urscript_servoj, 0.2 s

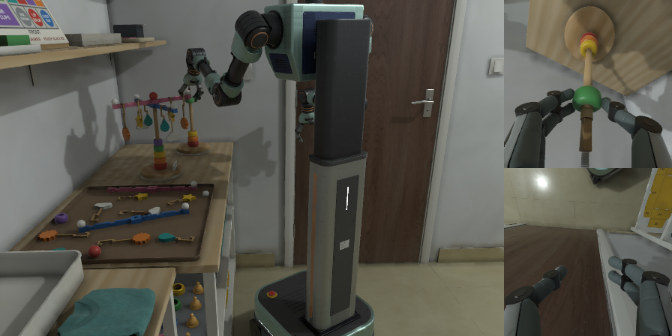R joints 4 10 92 3 -89 -67, 469 -325 855, 11 -12 -99, 40 91 -7, 59, tips 0 -39 146, 12 37 147, -12 38 146. L joints 38 -1 83 -1 -91 -90, 694 232 1090, 49 0 -87, 1 100 0, 36, tips 0 27 145, 12 -27 146, -12 -26 146. Torso joints 846. Base. Camera -1115 951 1390, 81 -48 -33, -51 -86 -2
servoj([0.0724, 0.1710, 1.6056, 0.0467, -1.5619, -1.1633]) # right
rq_move(135) # right
set_thumb([0.000, -0.039, 0.146]) # right
set_index([0.012, 0.037, 0.147]) # right
set_middle([-0.012, 0.038, 0.146]) # right
servoj([0.6563, -0.0120, 1.4535, -0.0089, -1.5935, -1.5747]) # left
rq_move(182) # left
set_thumb([0.000, 0.027, 0.145]) # left
set_index([0.012, -0.027, 0.146]) # left
set_middle([-0.012, -0.026, 0.146]) # left
set_torso([0.846])
set_base([0.000, 0.000, 0.0000])

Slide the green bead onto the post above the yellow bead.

rq_move(133) # right
set_index([0.012, 0.038, 0.147]) # right
servoj([0.6026, -0.0119, 1.3992, -0.0089, -1.4840, -1.5743]) # left
rq_move(213) # left
set_thumb([0.000, 0.020, 0.144]) # left
set_index([0.012, -0.022, 0.145]) # left
set_middle([-0.012, -0.022, 0.145]) # left
set_base([0.000, 0.000, -0.0001])
